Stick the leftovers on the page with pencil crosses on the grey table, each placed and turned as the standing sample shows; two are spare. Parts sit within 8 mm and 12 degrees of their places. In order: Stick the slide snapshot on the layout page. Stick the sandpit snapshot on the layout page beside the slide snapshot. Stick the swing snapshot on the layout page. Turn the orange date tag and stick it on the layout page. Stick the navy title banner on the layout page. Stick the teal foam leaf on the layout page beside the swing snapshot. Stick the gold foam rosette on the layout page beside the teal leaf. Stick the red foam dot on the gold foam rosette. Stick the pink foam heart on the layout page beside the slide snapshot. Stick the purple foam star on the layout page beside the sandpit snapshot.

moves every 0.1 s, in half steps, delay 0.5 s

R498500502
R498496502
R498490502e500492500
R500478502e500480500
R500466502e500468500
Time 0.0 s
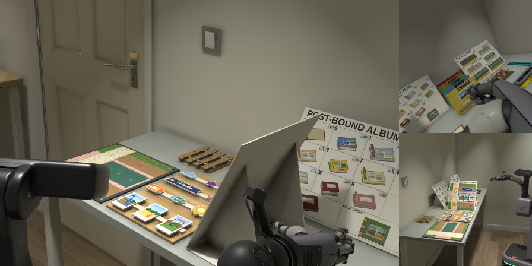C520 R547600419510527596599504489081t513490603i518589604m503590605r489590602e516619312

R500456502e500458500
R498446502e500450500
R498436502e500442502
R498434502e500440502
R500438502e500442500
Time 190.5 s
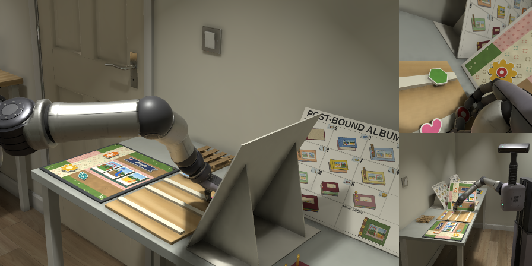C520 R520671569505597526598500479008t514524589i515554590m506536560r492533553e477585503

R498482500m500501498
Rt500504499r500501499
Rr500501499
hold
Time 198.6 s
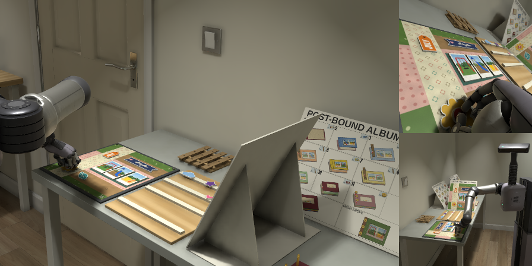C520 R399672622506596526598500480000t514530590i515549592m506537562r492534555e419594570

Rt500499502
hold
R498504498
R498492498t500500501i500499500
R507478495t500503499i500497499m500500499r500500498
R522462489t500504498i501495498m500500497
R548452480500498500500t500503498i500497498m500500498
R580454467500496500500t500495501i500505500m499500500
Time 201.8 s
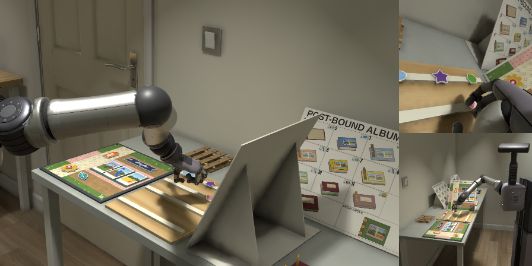C520 R502662579499597526600500502018t514518591i514561592m505537562r492534556e477582500

hold
R497512504498498500500
R497524508
R498534510
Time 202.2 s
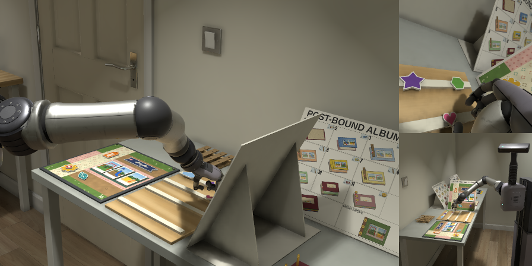C520 R512664574499597526600500503018t514518591i514561592m505537562r492534556e477584497

R498532510500498500500
R497526506
R498516502
R498508500
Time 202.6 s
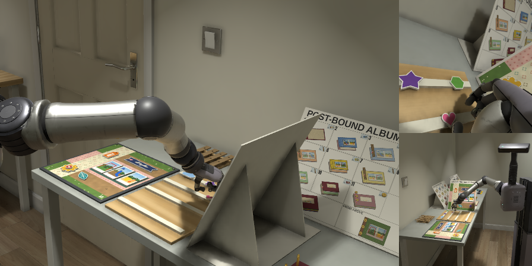C520 R512666574499597525600500504018t514518591i514561592m505537562r492534556e477584499

R498502500
hold
Rt501504500i501496500
Rt501512500i501488500
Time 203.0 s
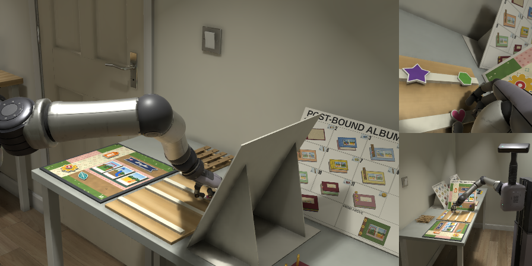C520 R512671576499597525600500505018t514518591i514561592m505537562r492534556e477584503

Ri501488500
Rt500501499i500499499m500500499r500500499
Rt501501498i501499497m500500497r500500497
hold
Rt500503499i500497499m500500497
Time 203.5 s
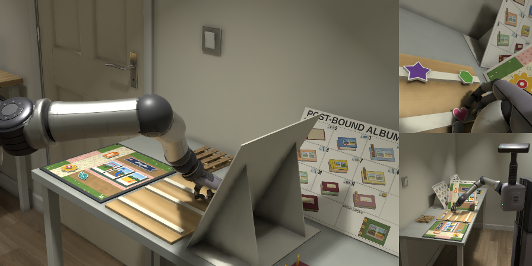C520 R512671576499597525600500505015t514520591i514559592m505537562r492534556e477584504

R498496500t500502499i500499500m500500497r500500498
R498494500r500500498
R498492500t500502499i500499500m500500498
R498488500r500501499
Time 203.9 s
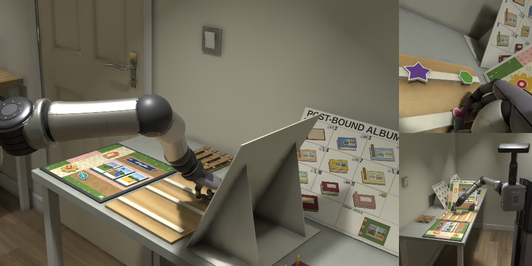C520 R512671576499597525600500505009t514524590i515554591m505537561r492534554e477584504

R498482500
R498478500t500502500i500498500
R498482500
hold
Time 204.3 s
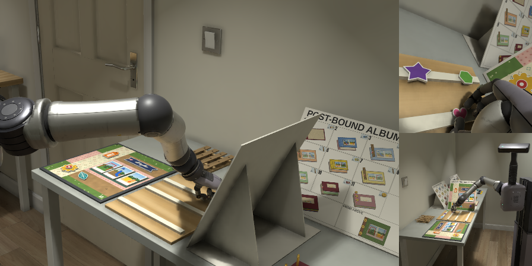C520 R512671576499597525600500505008t514524590i515554591m505537557r492534551e477584503

hold
Rm500500501
Rt500503499
hold
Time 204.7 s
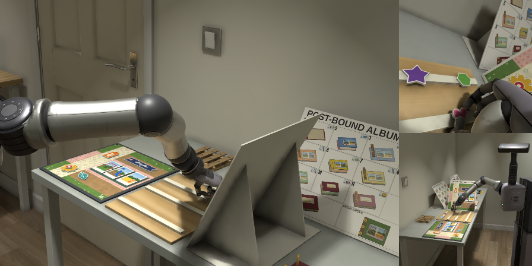C520 R512668576499597525600500505008t514525590i515554591m505537557r492535551e477584502

hold
hold
R498496502
hold
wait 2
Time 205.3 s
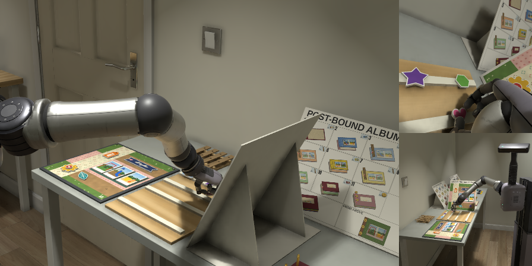C520 R512668576499597525600500505008t514525590i515554592m505537557r492535551e477583501

R478488511
R454478523
R421474538
R397478550500502500500e495482544
R381484556i500497498
R375488558
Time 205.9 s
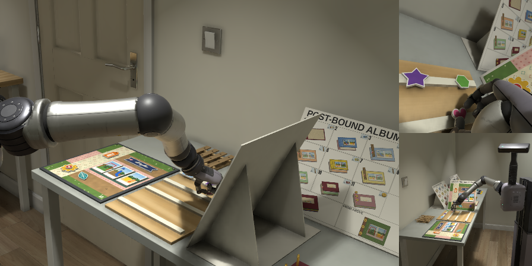C520 R512667576499597525600500505008t514525590i515554592m505537558r492535551e477583501

R373492560500502500500
R373494560
R373500560500502500500
R373502560500502500500
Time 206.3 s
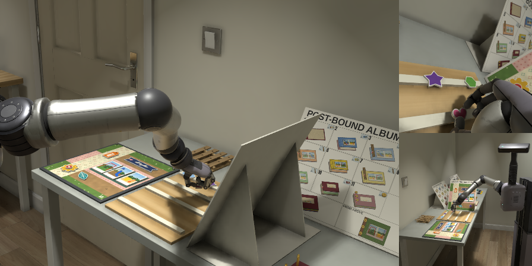C520 R502664581499597526600500505008t514525590i515554592m505537558r492535551e476581505

R373506560
R373508558500502502500e445512600
R373514558500502502500e442518594
R377518555
